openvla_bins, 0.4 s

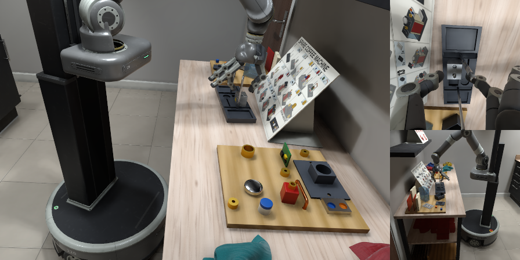R 189 -171 1061, -12 84 54, -99 -6 -13, 50, tips 0 -38 176, 30 123 158, 0 35 178, -30 124 157. Base. Camera 1329, 8 -83 -55

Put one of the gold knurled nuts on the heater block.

131 91 90 128 133 131 99 128 126 128 128 128 128 128 130 128 128 128 128 128 128 128
